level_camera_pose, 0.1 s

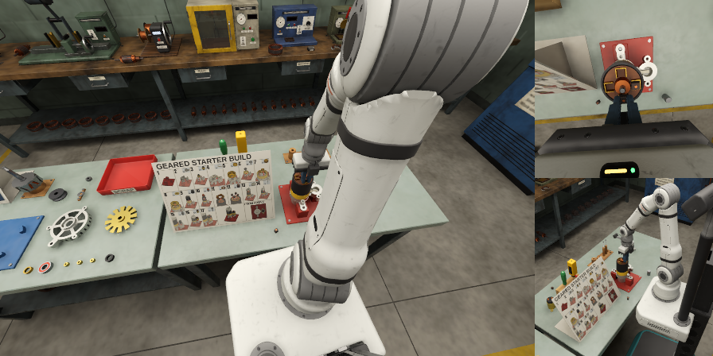R 139 573 426, 0 100 1, 99 0 13, 11. Base. Head -15 53. Camera 782, 0 80 60, 100 0 0
R535643357500600501599500513011 B500500500 E500500

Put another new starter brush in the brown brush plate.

R535643357500600501599500513021
